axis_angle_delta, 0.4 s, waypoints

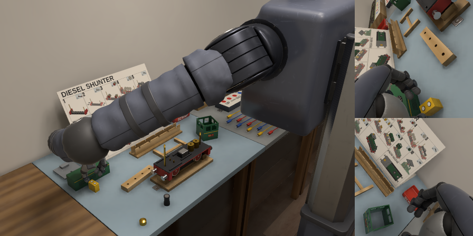R 440 -300 262, 0 0 -100, 94 34 0, 32, tips 15 23 124, 24 70 125, 6 70 125, -10 40 66, -21 39 60. L 553 267 62, 21 1 -98, -7 100 0, 31, tips 15 -24 124, 24 -70 125, 6 -70 125, -10 -40 66, -21 -39 59. Base. Camera -257 766 774, 58 -66 -48, -75 -66 0

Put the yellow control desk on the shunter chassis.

right position: -0.1 0.1 -0.1; gripper: 3.2; thumb: 0.0 -0.1 0.0; index: 0.0 -0.1 0.0; middle: 0.0 0.0 0.0; ring: 0.0 0.0 0.0; little: -0.1 0.0 -0.1
left position: 0.2 0.1 -3.5; gripper: 3.1; thumb: 0.0 0.0 0.0; index: 0.0 0.0 0.0; middle: 0.0 0.0 0.0; ring: 0.0 0.0 0.0; little: 0.0 0.0 0.0
base: 0.0 0.0 0.0
